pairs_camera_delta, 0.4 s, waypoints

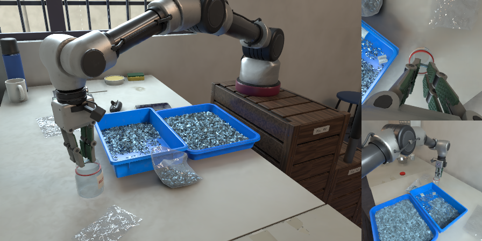R -244 85 704, 0 90 43, -68 31 -66, 18. Camera 477, 2 -91 -41

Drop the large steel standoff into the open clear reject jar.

position x=+0 y=-1 z=-1 rotation rx=+0.0 ry=+0.0 rz=+0.1 grip=-2
